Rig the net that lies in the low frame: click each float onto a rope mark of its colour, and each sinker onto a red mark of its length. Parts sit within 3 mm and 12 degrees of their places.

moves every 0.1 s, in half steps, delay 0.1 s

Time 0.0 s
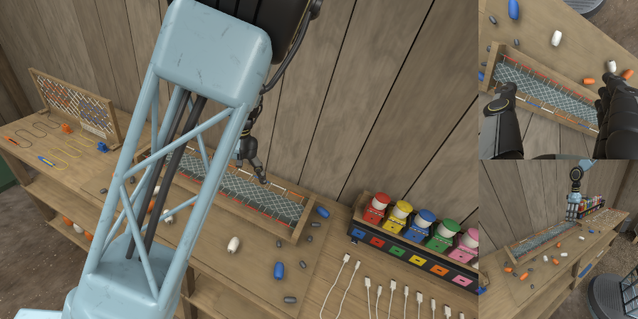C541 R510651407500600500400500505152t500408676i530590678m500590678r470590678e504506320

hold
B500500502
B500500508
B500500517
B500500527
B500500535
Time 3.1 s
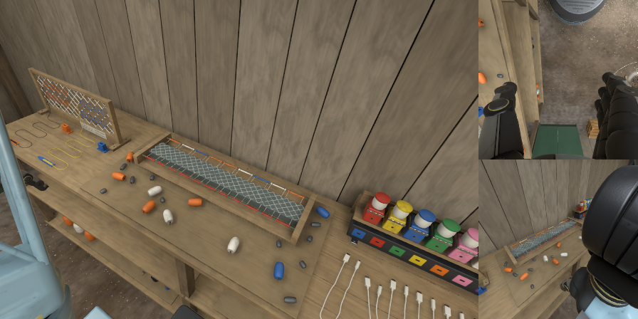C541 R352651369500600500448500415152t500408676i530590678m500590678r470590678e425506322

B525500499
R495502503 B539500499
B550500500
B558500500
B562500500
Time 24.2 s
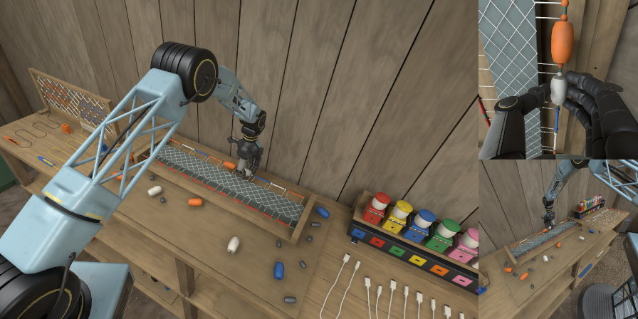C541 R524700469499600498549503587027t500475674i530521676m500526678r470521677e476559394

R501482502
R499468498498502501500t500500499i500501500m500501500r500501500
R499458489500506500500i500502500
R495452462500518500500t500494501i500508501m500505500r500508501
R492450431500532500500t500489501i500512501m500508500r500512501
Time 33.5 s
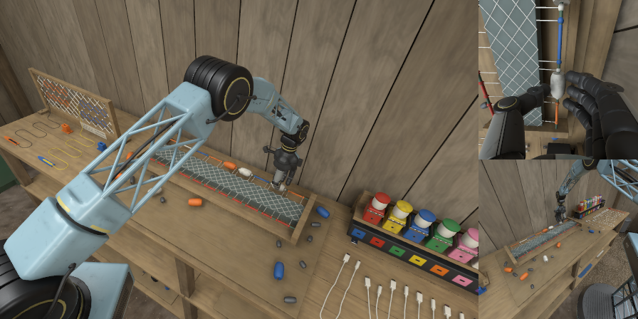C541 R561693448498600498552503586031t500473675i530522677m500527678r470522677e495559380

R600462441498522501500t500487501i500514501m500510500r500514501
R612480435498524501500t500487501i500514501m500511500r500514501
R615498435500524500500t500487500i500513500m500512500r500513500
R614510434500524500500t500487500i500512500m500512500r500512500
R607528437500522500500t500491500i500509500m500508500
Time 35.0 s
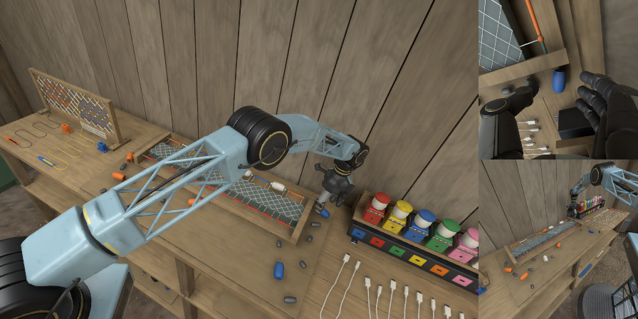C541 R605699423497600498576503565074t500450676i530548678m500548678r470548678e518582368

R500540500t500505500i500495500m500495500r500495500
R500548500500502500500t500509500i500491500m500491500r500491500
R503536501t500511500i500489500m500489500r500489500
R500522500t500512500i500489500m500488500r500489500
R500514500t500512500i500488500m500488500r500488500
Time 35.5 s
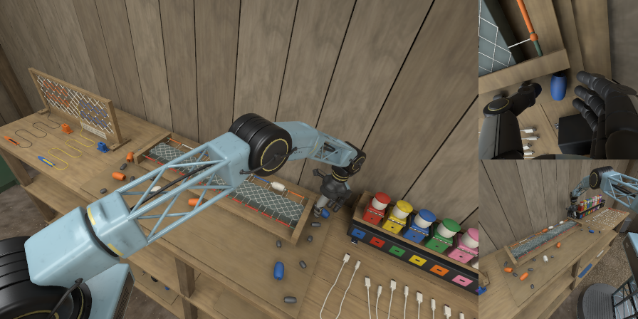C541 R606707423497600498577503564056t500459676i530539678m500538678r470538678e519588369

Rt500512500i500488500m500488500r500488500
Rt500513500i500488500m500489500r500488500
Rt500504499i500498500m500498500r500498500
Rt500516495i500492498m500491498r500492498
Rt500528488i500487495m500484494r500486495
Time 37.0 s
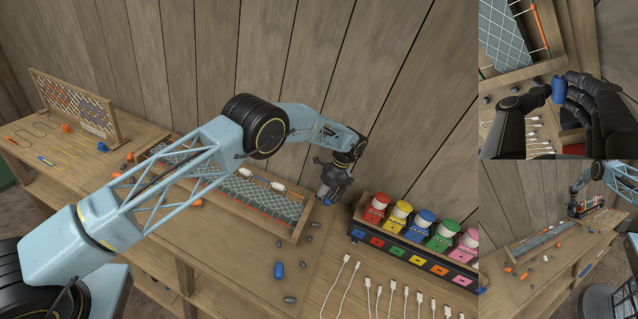C541 R598688427498600498574503567026t500477674i530520676m500526678r470521677e510568371

R384480567498482501500
R385492565498482501500
R383498566499482503500
R381502569501480502500
R382506568500480500500
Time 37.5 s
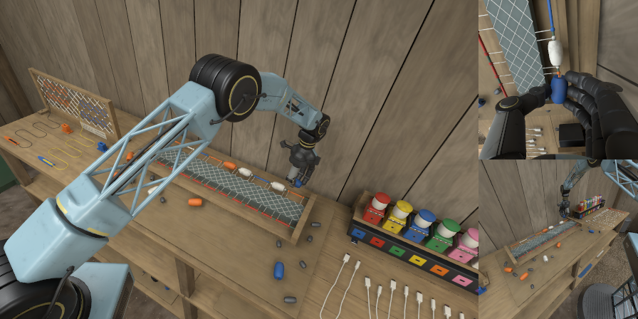C541 R567684444498600497562504578026t500477674i530520676m500526678r470521677e494555379

R387514564500482500500
R401524556500484500500
R432530539499490503500
R464532522499494503500
R486524508
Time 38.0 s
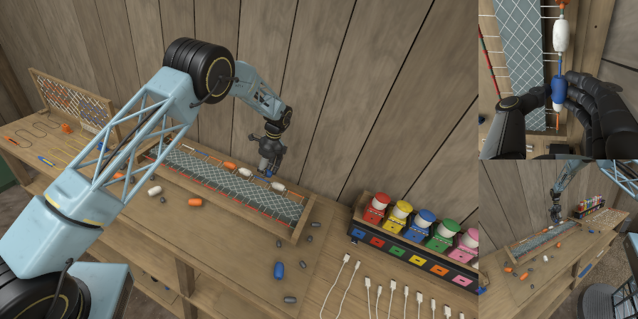C541 R543690458498600497551504586026t500477674i530520676m500526678r470521677e484555387

R496512500
hold
hold
hold
hold
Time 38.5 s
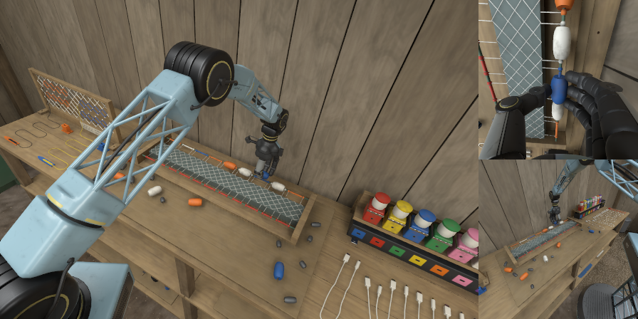C541 R542692458498600497550504587026t500477674i530520676m500526678r470521677e485556387

Rt500532485m500473490
R502498499
hold
hold
R500500500
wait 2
R498508501
R498516501t500532485i500485495m500474490r500483494
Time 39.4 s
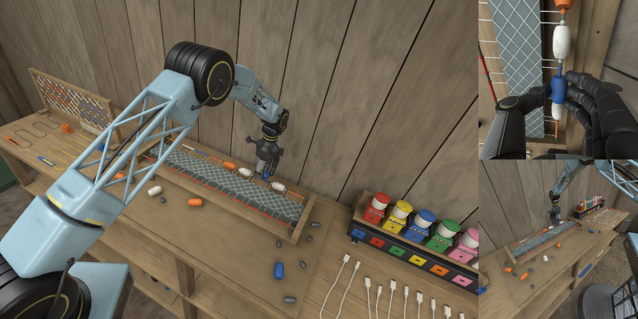C541 R542692458498600497550504587026t500477675i530520676m500526678r470521677e485556387

R496528502502498499500
R498534501
R497534499
R500532500
R500528500
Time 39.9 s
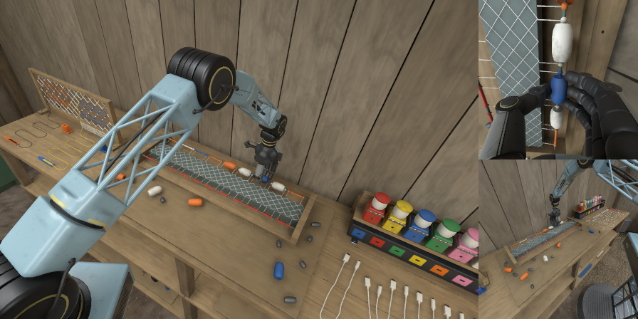C541 R542700459498600497549503587026t500476675i530520677m500526678r470520677e486560388

R500532500
R500534500t500533484m500478493r500484495
hold
R499518498t500535483i500485495m500478493r500484495
R499504498
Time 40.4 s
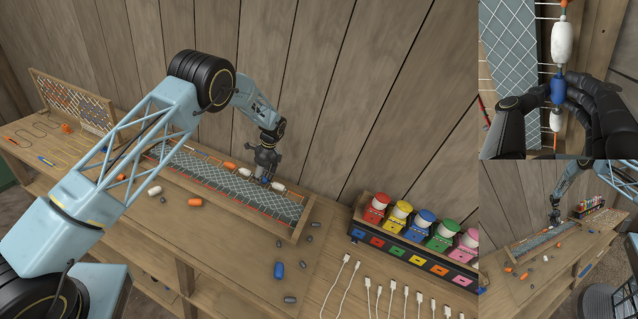C541 R542700459498600498549502587026t500476675i530519676m500525678r470520677e486560388

R500498500
R499496498
R500496500
R500496500
Rt500532484
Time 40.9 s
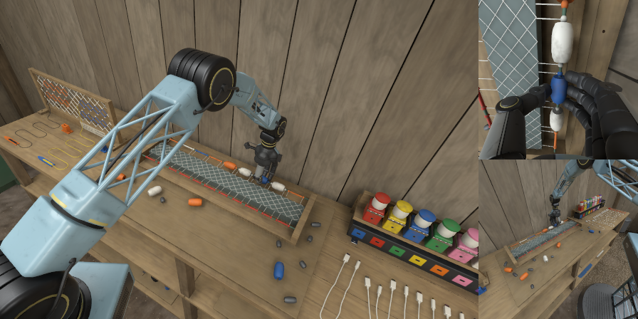C541 R542700459498600498549503587026t500477675i530520677m500526678r470520677e486560388

hold
Rt500524490i500489496m500483495r500488496
Rt500508497i500496499m500494499r500496499
R500498500t500499500i500501500m500501500r500501500
R501494502
R501486502i500501500r500501500
R500474500500502500500t500500499i500501500m500501500r500501500
R500462491498504501500t500498500i500503500m500503500r500503500
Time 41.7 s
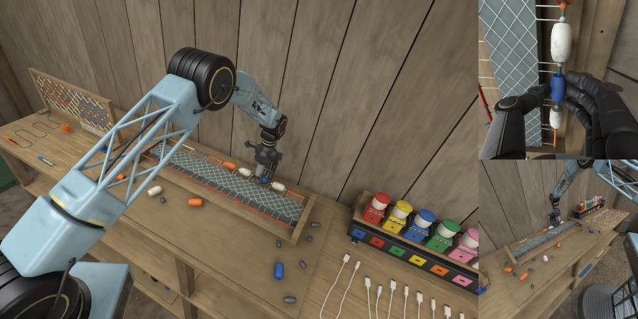C541 R542698459498600498549503587029t500475675i530521677m500527678r470522678e486559388

R502454465498512501500t500493500i500509500m500506499r500509500
R505452434500524500500t500489501i500512501m500509500r500512500
R509462407500534500500t500486501i500514501m500511500r500513501
R510476392500538500500t500486501i500513501m500511500r500513500
R509490391498540501500t500486500i500513500m500511499r500512500
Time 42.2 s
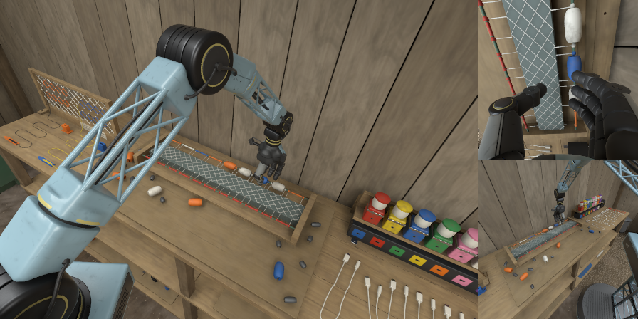C541 R544687441498600498568503573054t500462676i530537678m500539678r470537678e483543379

R510494388498540501500t500488500i500511500m500510500r500511500
R508496389498540501500i500508500m500506500
R510498388498542501500
R510500388498542501500r500502500
R510500388498540501500
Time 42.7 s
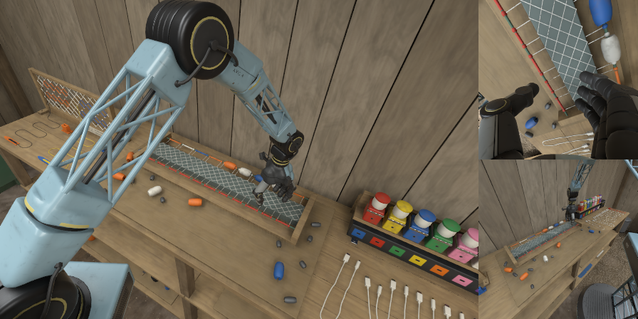C541 R546686412497600499590503543074t500451676i530548678m500548678r470547678e483532368

R510500388500540500500
R510500388500540500500
R508502389498540501500
R508504389498540501500
R508510389498540501500
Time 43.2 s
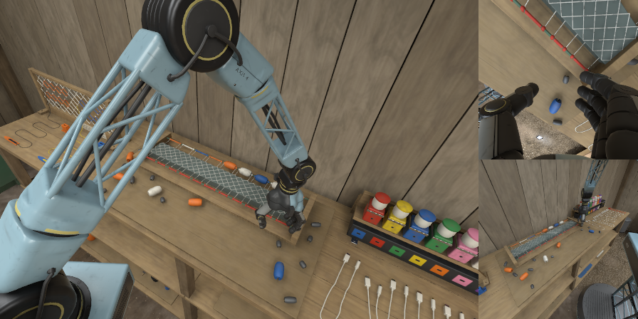C541 R549686383497600500600503508074t500450676i530548678m500548678r470548678e485525357

R508516389500540500500
R508532402500536500500
R507544421498528501500
R503548451498518501500
R501540477
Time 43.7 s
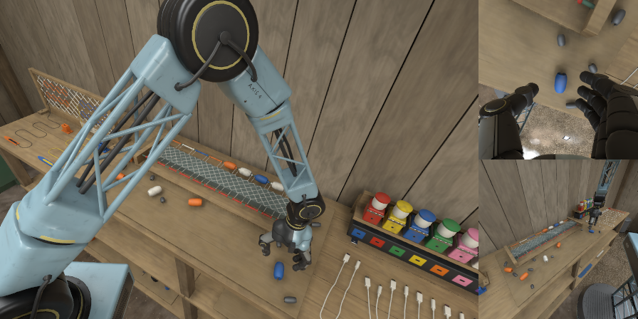C541 R551694361496600501598504480074t500450676i530548678m500548678r470548678e492525350

R501524493500502500500
R501512497
hold
hold
hold
hold
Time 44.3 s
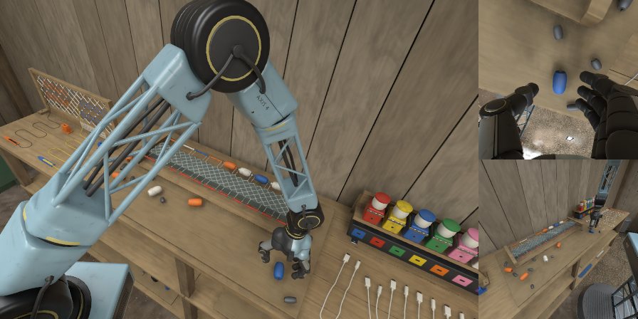C541 R551698359496600501598504478074t500450676i530548678m500548678r470548678e496529350

R499500503
hold
hold
hold
R500522496500504500500t500502500i500498500m500498500r500498500
R499542494t500505500i500495500m500495500r500495500
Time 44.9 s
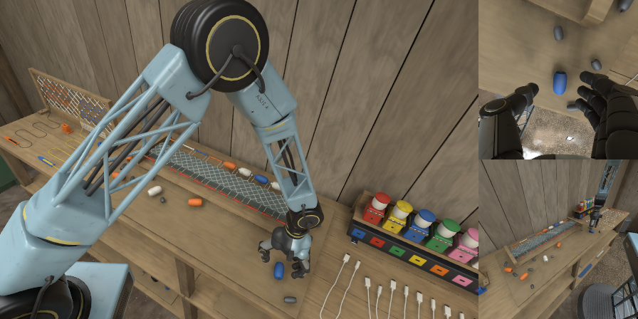C541 R551699359496600501598504478074t500450676i530548678m500548678r470548678e497530350

R500548496500504500500t500509500i500491500m500491500r500491500
R501536497t500511500i500489500m500489500r500489500
R499522498t500512500i500489500m500489500r500489500
R499514498t500512500i500488500m500488500r500488500
Rt500512500i500488500m500488500r500488500
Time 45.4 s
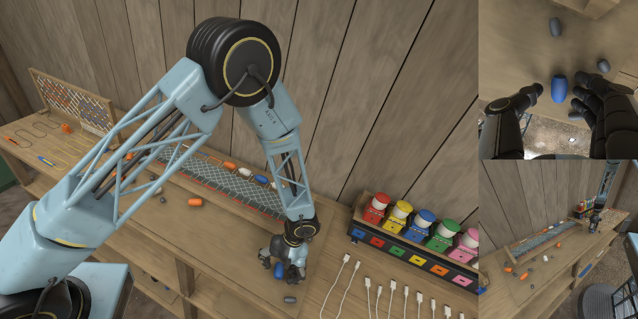C541 R551708358496600501597504476053t500461676i530537678m500537678r470537678e501535351

Rt500512500i500488500m500488500r500488500
Rt500501500i500499500m500499500r500499500
Rt500510497i500495498m500495498r500495498
Rt500522491i500489496m500488496r500489496
Rt500535483i500481493m500480493r500481493
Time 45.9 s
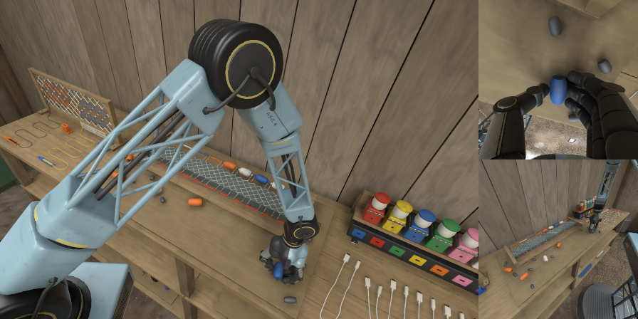C541 R551709358496600501597504476031t500472676i530525678m500526678r470525678e502536351

R500496500t500533484m500478492r500483494
R500490500t500533484i500484495m500476492r500482494
R498474501
R495456507
R482436530500492500500
